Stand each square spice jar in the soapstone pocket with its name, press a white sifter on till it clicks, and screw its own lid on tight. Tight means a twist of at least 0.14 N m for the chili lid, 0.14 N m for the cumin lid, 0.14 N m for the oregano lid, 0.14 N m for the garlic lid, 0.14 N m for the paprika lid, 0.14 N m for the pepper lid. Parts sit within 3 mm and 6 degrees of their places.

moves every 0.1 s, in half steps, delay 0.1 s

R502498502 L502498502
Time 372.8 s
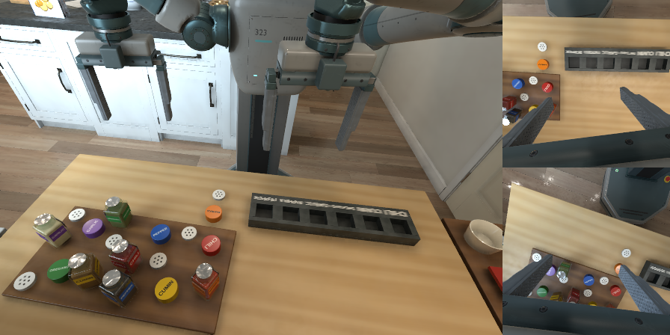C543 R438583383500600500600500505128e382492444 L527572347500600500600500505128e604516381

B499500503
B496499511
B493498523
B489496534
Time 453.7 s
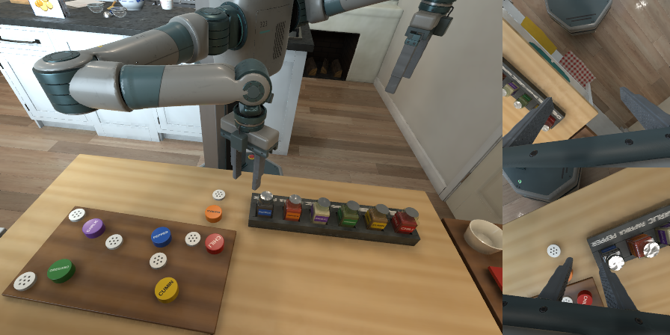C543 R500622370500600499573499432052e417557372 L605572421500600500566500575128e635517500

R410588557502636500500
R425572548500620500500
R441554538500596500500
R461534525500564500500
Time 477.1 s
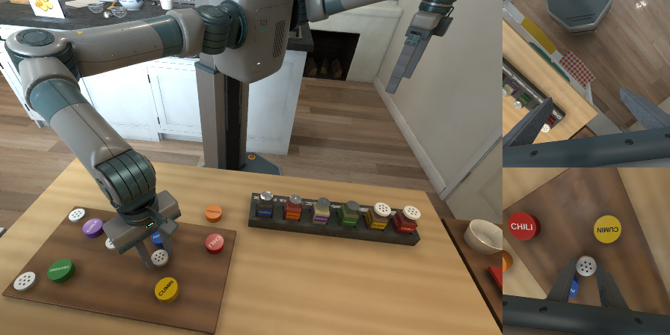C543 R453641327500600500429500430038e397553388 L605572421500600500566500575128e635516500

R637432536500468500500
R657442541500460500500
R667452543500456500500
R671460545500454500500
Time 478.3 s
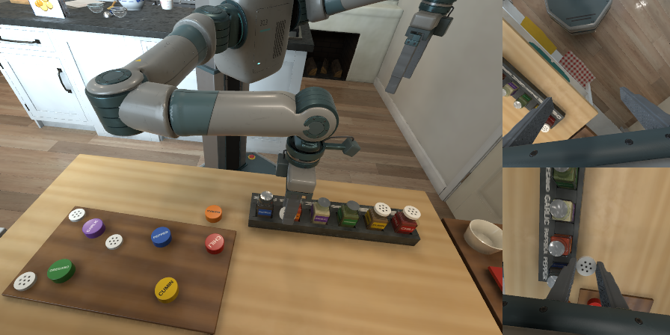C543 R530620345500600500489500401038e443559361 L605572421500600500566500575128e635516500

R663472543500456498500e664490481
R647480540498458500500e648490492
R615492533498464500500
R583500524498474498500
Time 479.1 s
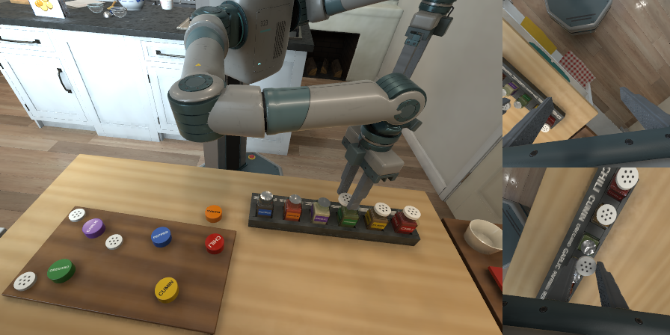C543 R563617353500600500523500403038e479559358 L605572421500600500566500575128e635516500

hold
R510500506
R522504507
R532508509
R536512511498500500500
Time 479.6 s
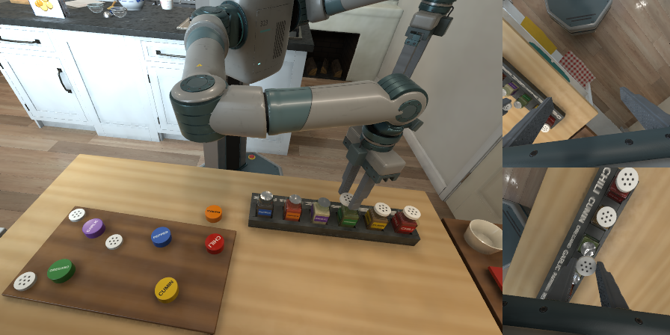C543 R565617354500600501523500403038e480559358 L605572421500600500566500575128e635516500

R530516509
R522520509
R512520506
R506522504
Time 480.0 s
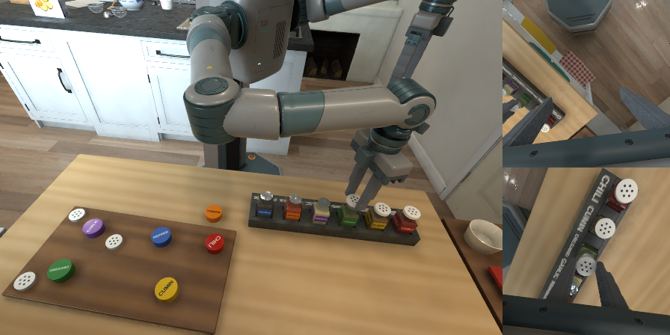C543 R570620355500600500523500403038e485560358 L606572421500600500566500575128e635516500

R502522502
R500522504
R500522504
R500520502
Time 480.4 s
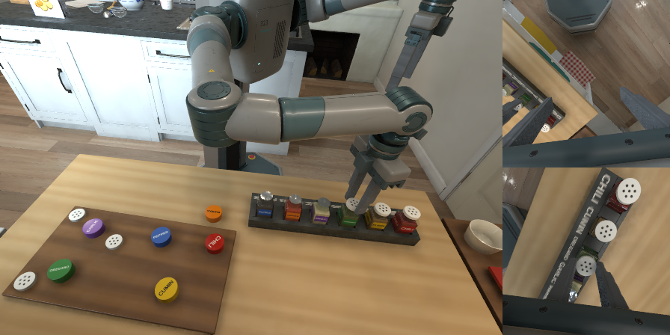C543 R571624355500600500523500403038e486562358 L605572421500600500566500575128e635516500

R500516502
hold
R500508502
R500502502
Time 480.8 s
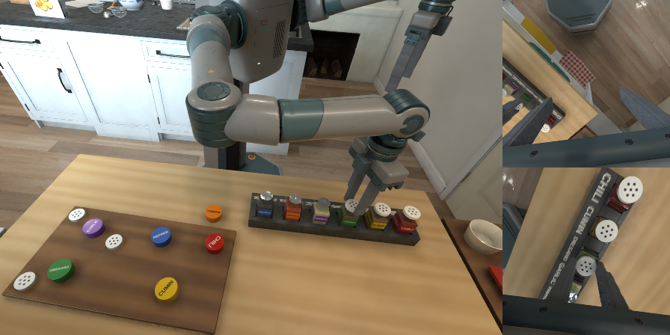C543 R571625355500600500523499403038e486563358 L605572421500600500566500575128e635516499

hold
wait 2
R500498502
hold
hold
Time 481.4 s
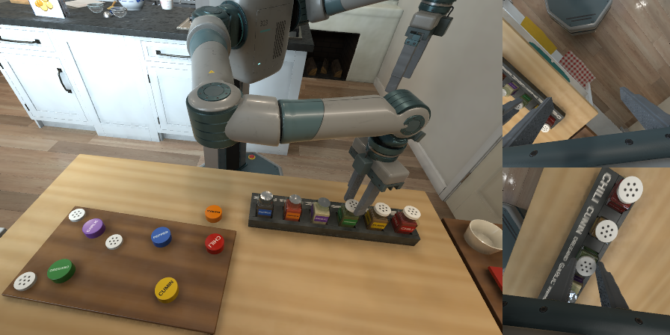C543 R571625355500600500523500403038e486563358 L605572421500600500566500575128e635516499

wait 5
R500498502500500500515
hold
hold
R496484504
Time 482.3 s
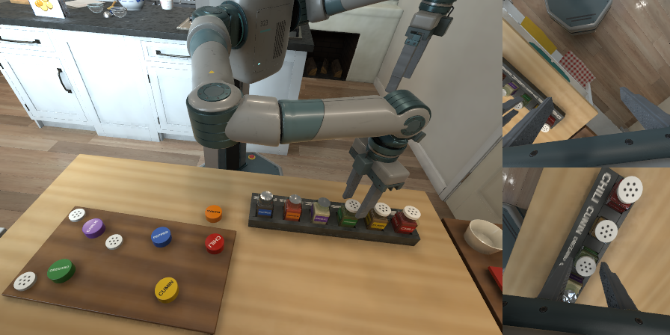C543 R571625355500600500523500403053e486563358 L605572421500600500566500575128e635516500

R490464502
R462448499
R422442494
R382454490
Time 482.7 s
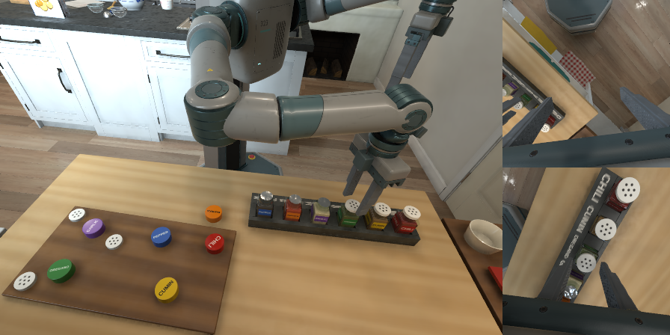C543 R569621355500600500523500403053e484561358 L605572421500600500566500575128e635516500

R354472486
R337492485
R329508485
R329516485
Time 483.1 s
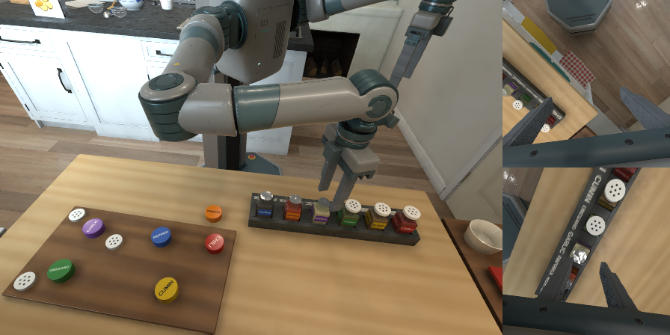C543 R548616352501600499523499403053e464559358 L605572421500600500566500575128e635516500

R327520485500498502500
R327522485
R329522483
R329522483
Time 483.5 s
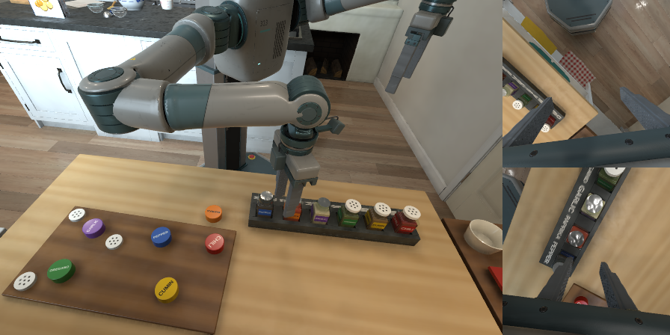C543 R521619349501600499524499403053e437559363 L605572421500600500566500575128e635516500

R329522483
R327522485
R329522485
R327520485
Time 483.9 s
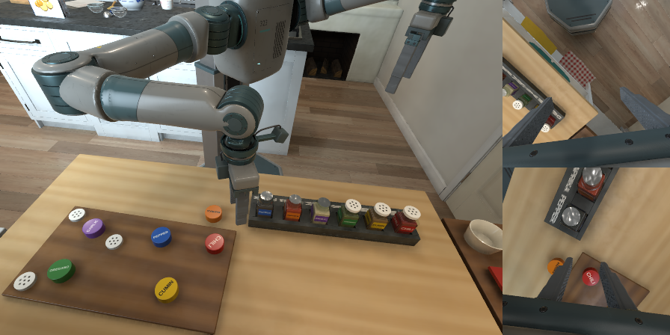C543 R494623346500600500524499403053e413557375 L605572421500600500566500575128e635516500

R329520483e395478589
R329520483
R329522483500498500500
R329524485
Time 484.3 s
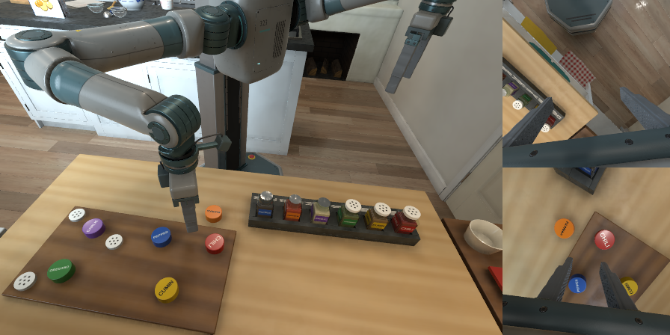C543 R466627343500600500524500403053e395553390 L605572421500600500566500575128e635517500

R329524485
R337526485e450486570
R350528487e460494559
R378528488
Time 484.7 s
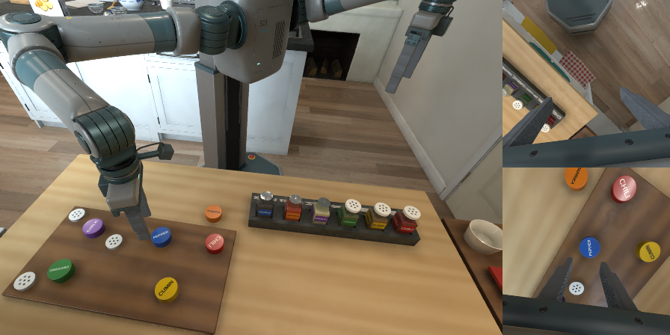C543 R439631341500600500525500403053e384549404 L605572421500600500566500575128e635517500

R408528493
R442522496
hold
hold
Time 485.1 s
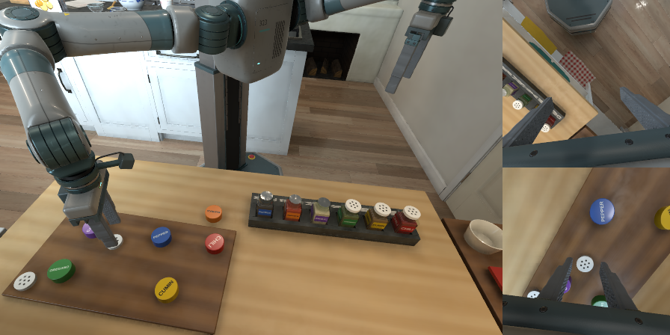C543 R422636339500600500525500403053e380549410 L605572421500600500566500575128e635517500

R496500502
hold
hold
R500500502
R500516502
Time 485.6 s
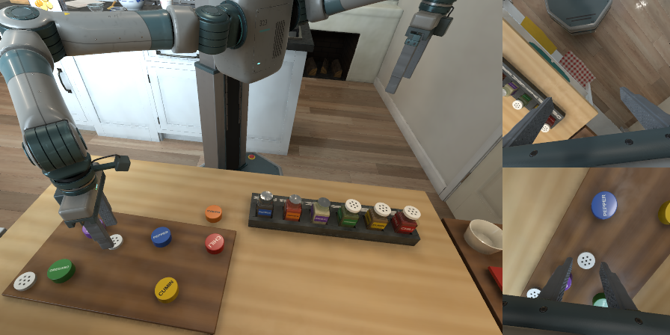C543 R421637339500600500525500403053e379549410 L605572421500600500566500575128e635517500

R500534502
R500544504
R500542502
R500528502
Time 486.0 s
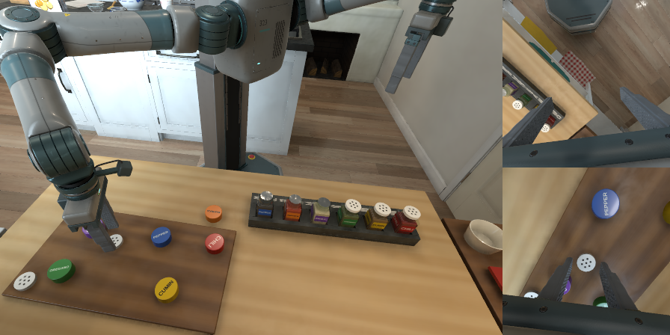C543 R421642339500600500525500403053e380549409 L605572421500600500566500575128e635517500

R500514502
hold
hold
hold
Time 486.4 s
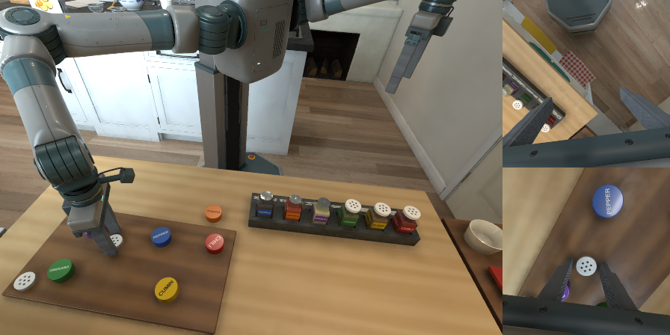C543 R421645339500600500525500403053e381549408 L605572421500600500566500575128e635517500

R500498502500500500460
R500498502500500500460
R500496502500500500460
R500496502500500500490
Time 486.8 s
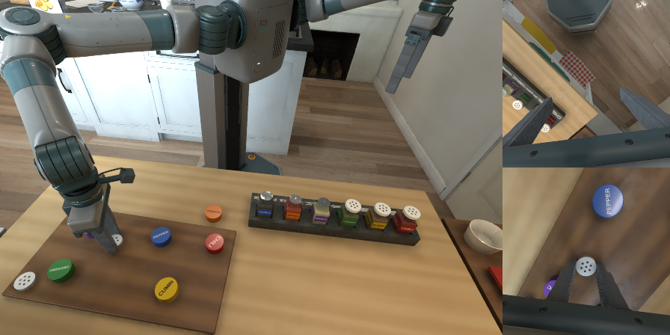C543 R421646339500600500525500403038e381549408 L605572421500600500566500575128e635517500

R502494504500500500490
R510478504500500500490
R526460507
R562446510e508504488
R601442517e519512469
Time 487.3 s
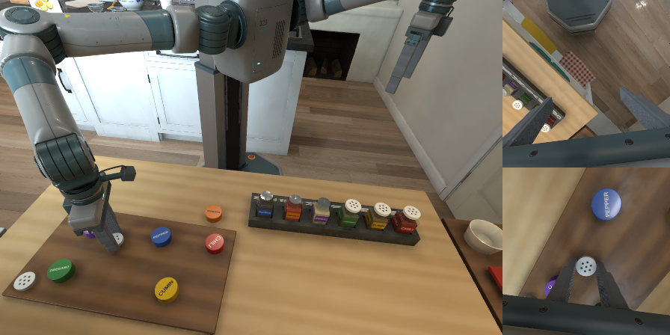C543 R422643339500600500525500403038e381549408 L605572421500600500566500575128e635517500

R635446520500498500500
R653450523
R663456525
R667460527
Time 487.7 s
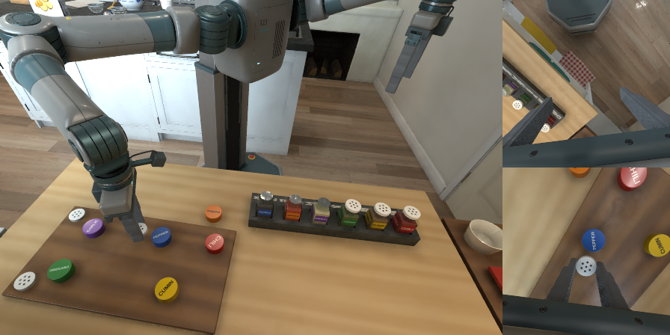C543 R441635341500600500525500403038e384550403 L605572421500600500566500575128e635516500

R669464527
R671464527
R671464527
R671464527
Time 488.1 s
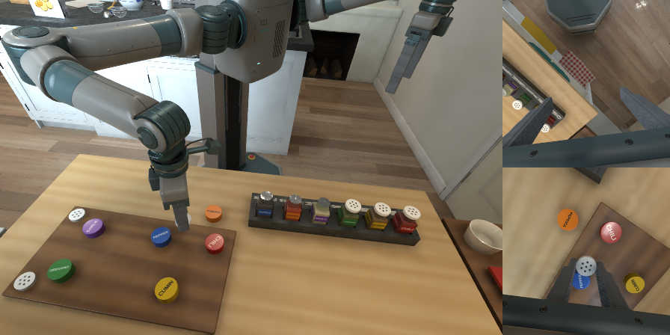C543 R468629345500600500525500403038e396553389 L605572421500600500566500575128e635516500

R669464527
R669464527
R669464527
R671464527e650510423
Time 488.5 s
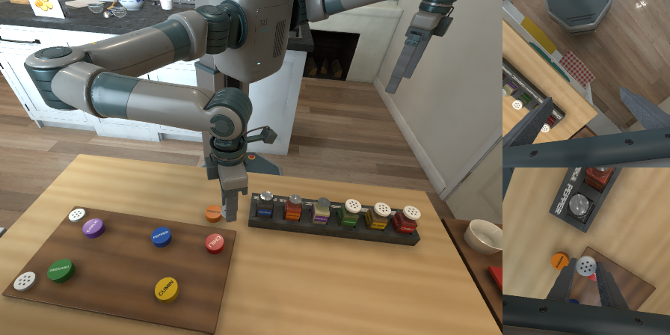C543 R495624348500600500525500403038e414557374 L605572421500600500566500575128e635516500

R671466527500498500500
R669468527
R659472527
R643480526
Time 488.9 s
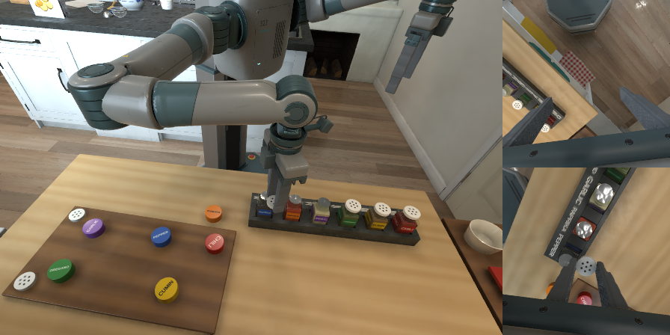C543 R522619352499600501526501403038e439558363 L605572421500600500566500575128e635516500

R613490521
R583500516
R548504509
hold
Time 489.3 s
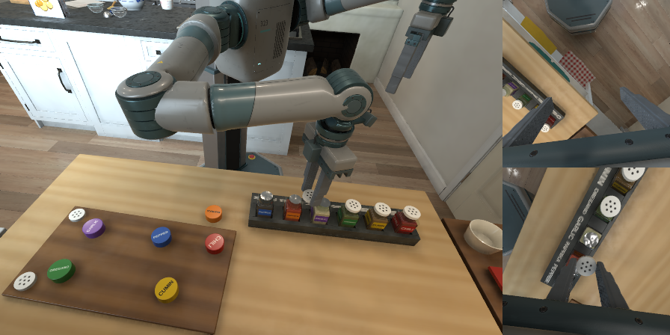C543 R542617355499600500526501404038e458559358 L606572421500600500566500575128e635516500

R508500504
hold
hold
R510500506
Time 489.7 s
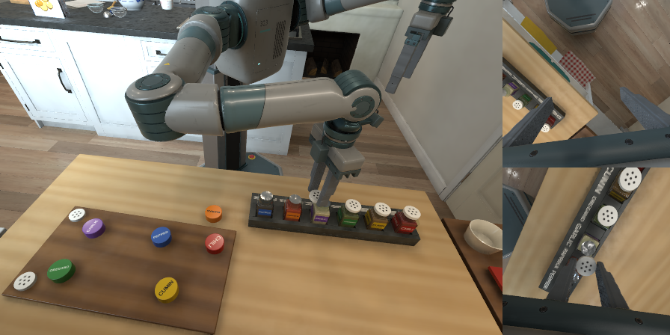C543 R545617355500600500526500403038e461559358 L605572421500600500566500575128e635516500

R520502507
R530508511
R534514511
R530518511
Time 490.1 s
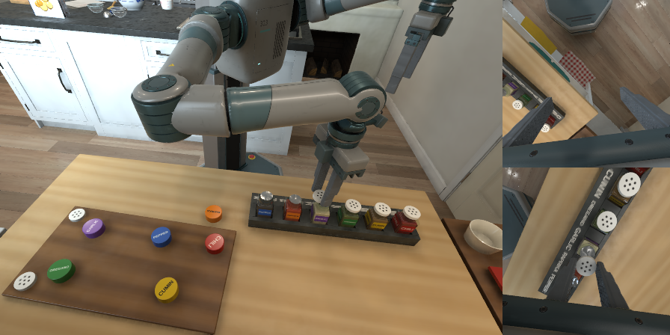C543 R549618356500600500526500404038e464560358 L605572421500600500566500575128e635516500

R520520507
R512522506
R506522504
R502522504
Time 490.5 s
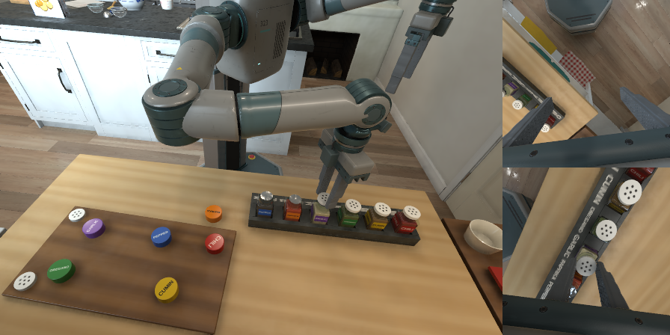C543 R552622357499600500526500404038e467561358 L605572421500600500566500575128e635516500

R500520504
R500520502
R500520502
R500516502
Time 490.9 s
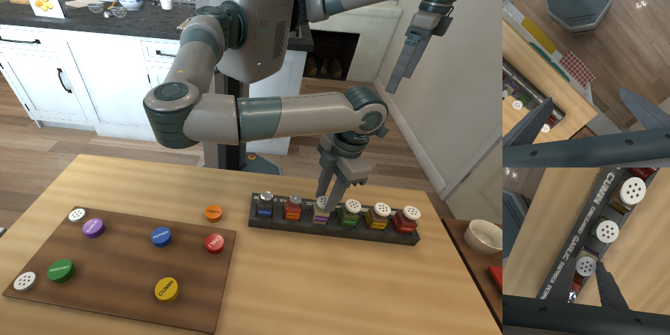C543 R552625357500600500526500404038e468563358 L605572421500600500566500575128e635516500

hold
R500508502
R500502502
hold
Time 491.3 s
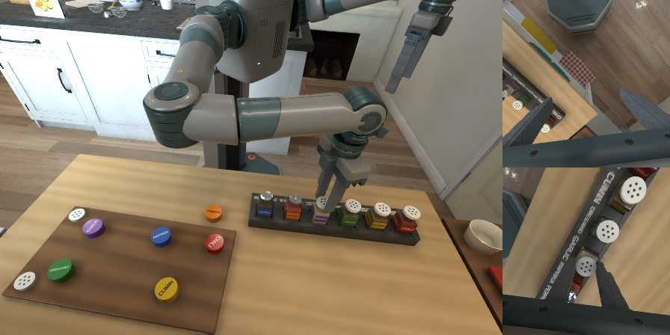C543 R552625357500600500526500403038e468563358 L605572421500600500566500575128e635516499

hold
hold
R500498502
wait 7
R500498502500500500514
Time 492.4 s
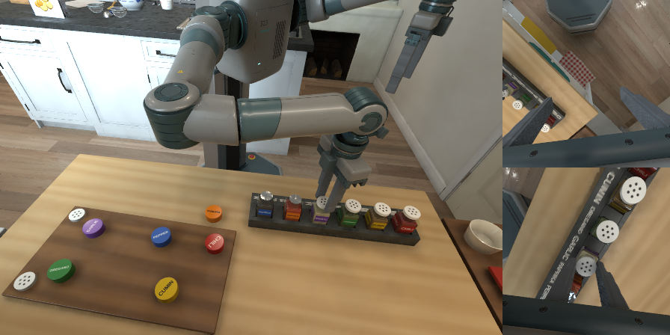C543 R552625357500600500526500404038e468563358 L605572421500600500566500575128e635516500

hold
hold
hold
R496492504
R488476504
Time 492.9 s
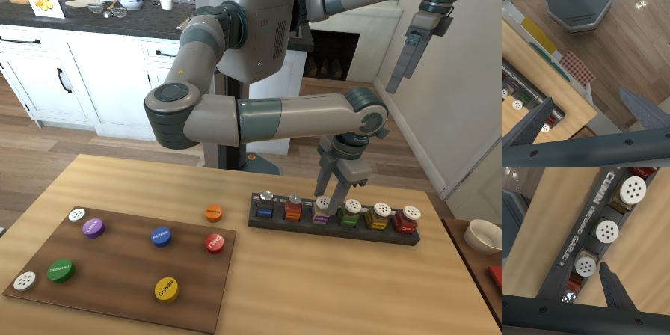C543 R552626357499600500526501404052e468563358 L605572421500600500566500575128e635516500

R470458503498502498500
R428454502
R384464503500504500500
R346482503500504500500
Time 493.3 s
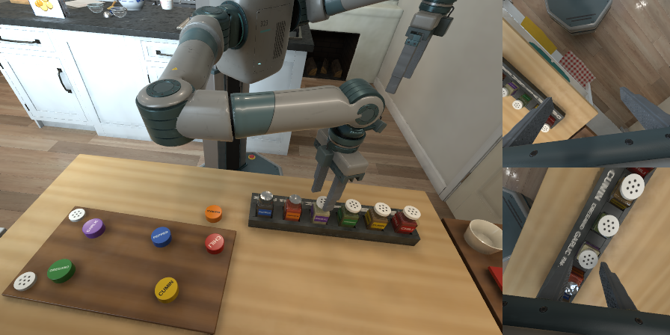C543 R548621357500600500526500403052e463561358 L606572421500600500566500575128e635516500

R328496503500506500500
R320510503
R320516505502506502500
R320520505502506502500
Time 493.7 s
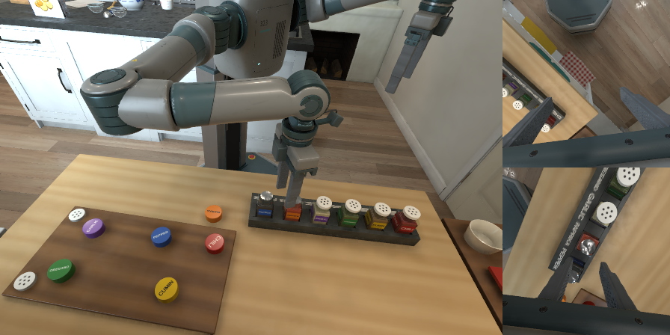C543 R522620357501600499523499403052e437560363 L605572421500600500566500575128e635516500

R320520505
R318520503500506502500
R318520503
R318520503500506500500e361468618
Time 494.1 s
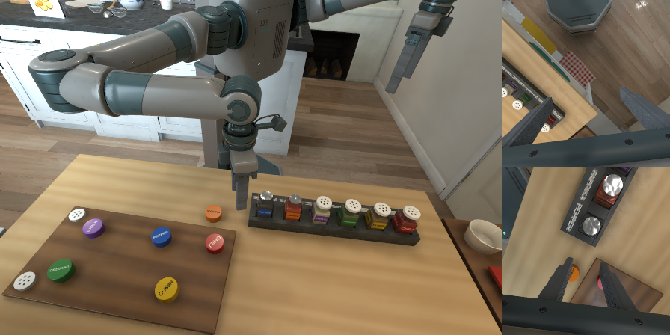C543 R494623357500600500520500402052e410556377 L605572421500600500566500575128e635516500

R318522503500506500500
R318522505
R318522505500506502500
R318522505500506502500e418474623
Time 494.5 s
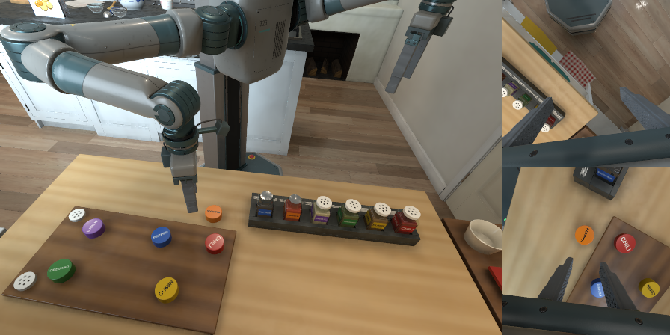C543 R465627357501600500517500402052e389551397 L605572421500600500566500575128e635517500

R320520503500506502500
R320520503500506500500
R318522503
R318522503500506502500e459486597
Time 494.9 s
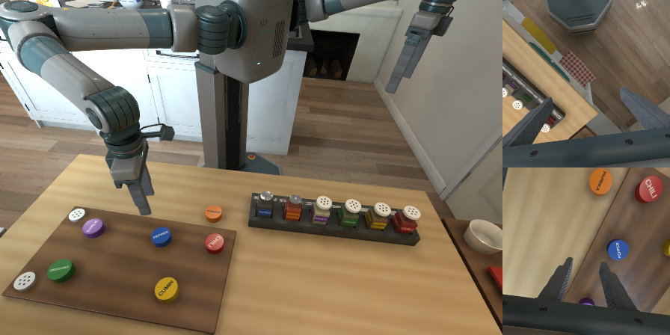C543 R436631357501600500514500401052e376546417 L605572421500600500566500575128e635517500

R320520503e468494583
R330520503498506502500e474500573
R346518505e482504555
R376514504498506502500e487502540
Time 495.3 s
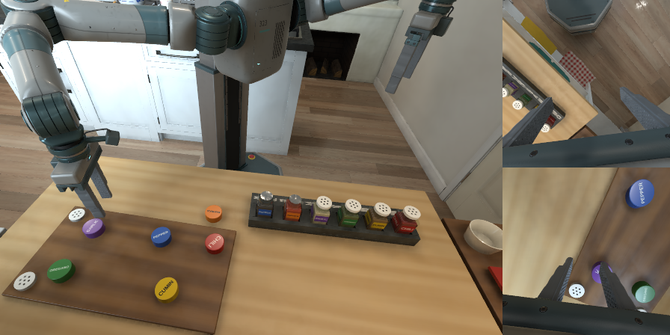C543 R407635358501600500512500401052e370545431 L605572421500600500566500575128e635517500

R410508503e493508522
R448504504e496502512
hold
hold
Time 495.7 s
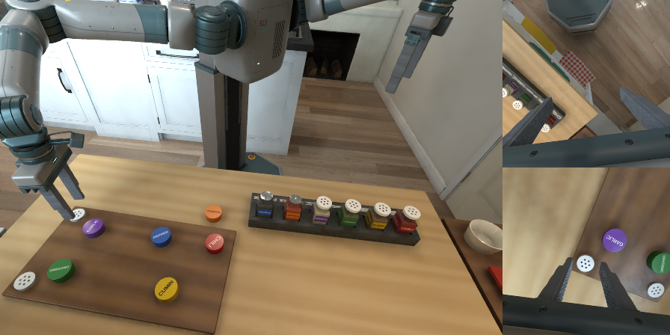C543 R390637358500600500509500400052e369545437 L605572421500600500566500575128e635517500

hold
hold
R500500502
R500516502
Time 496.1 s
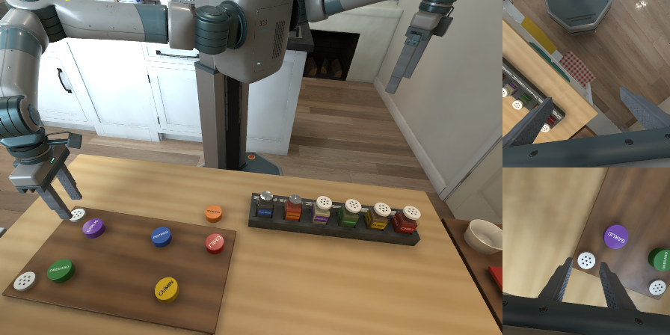C543 R389637358500600500509500400052e369545437 L605572421500600500566500575128e635517500

R500534502
R500544502
R500544502
R500530502
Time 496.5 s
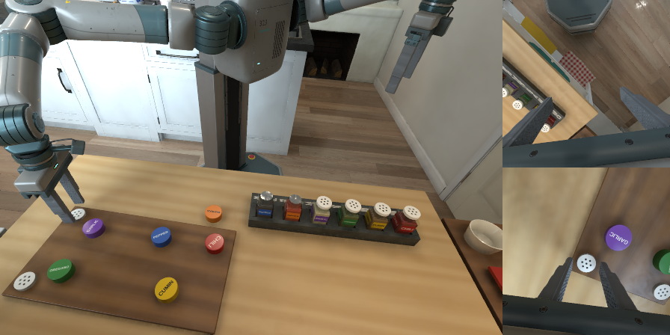C543 R389642358500600500509500400052e369546436 L605572421500600500566500575128e635517500

hold
hold
hold
hold
R500498502500500500460
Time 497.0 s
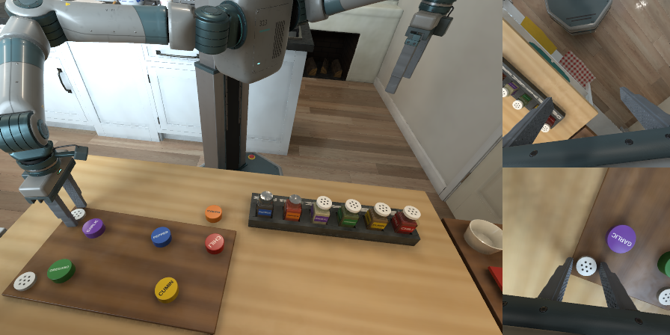C543 R389645358500600500509500400052e369547435 L605572421500600500566500575128e635517500

R500498502500500500460
R500498502500500500463
hold
R502486502e500502500
R506464502e498500506
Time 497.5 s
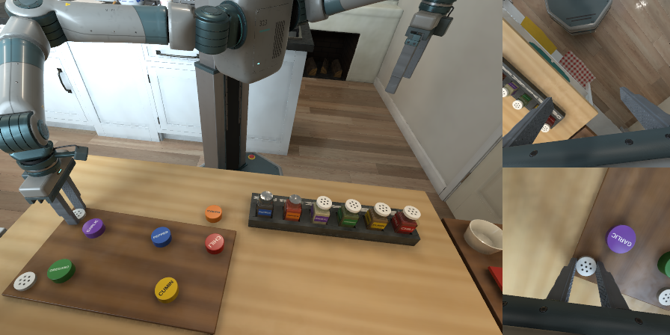C543 R389645358500600500509500400037e369547435 L605572421500600500566500575128e635517500

R528440503e500488504
R564424504e504480494
R606424503e509478476
R638434504e517484453
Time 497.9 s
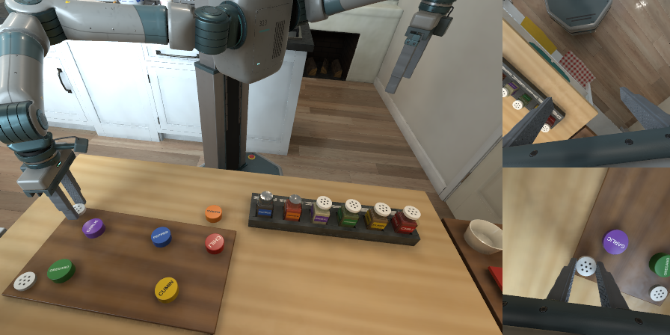C543 R393638358500600500509500400037e369546436 L605572421500600500566500575128e635517500

R656450503e522490437
R666464505e528500423
R670472505e535512409
R672476505
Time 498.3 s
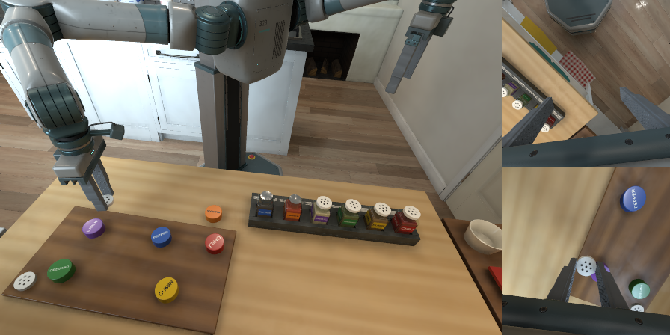C543 R416629358499600500509500400037e372543428 L605572421500600500566500575128e635517500

R672478505
R672480505
R672480507
R674480505
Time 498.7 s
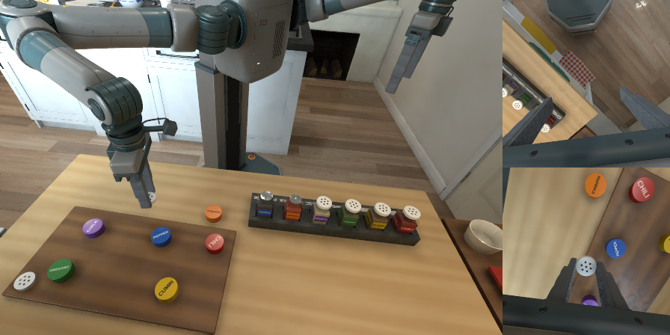C543 R444626358499600500509500400037e379546411 L605572421500600500566500575128e635516500

R674478505
R674478505
R674478507
R674480507
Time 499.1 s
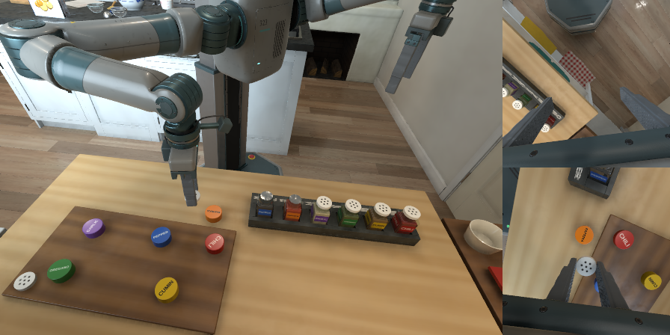C543 R472623358499600500509500400037e394551391 L605572421500600500566500575128e635516500

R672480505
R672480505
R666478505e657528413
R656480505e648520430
